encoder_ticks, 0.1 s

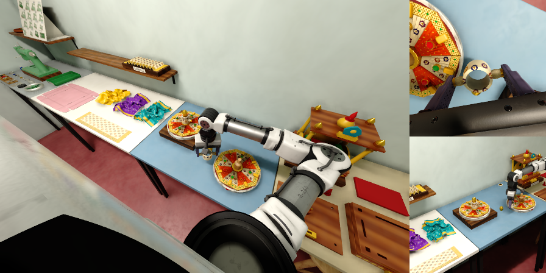R joints 31 87 -92 123 87 -90 60, 587 206 892, 0 1 -100, -53 85 1, 82. Torso joints 658. Base. Camera 240 37 1448, 59 31 -74, 47 -88 0
2404,3038,1001,3450,3034,1029,2728,82,658,0,0,2048

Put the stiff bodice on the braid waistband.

2444,3065,1022,3462,3071,1024,2457,72,655,0,0,2048
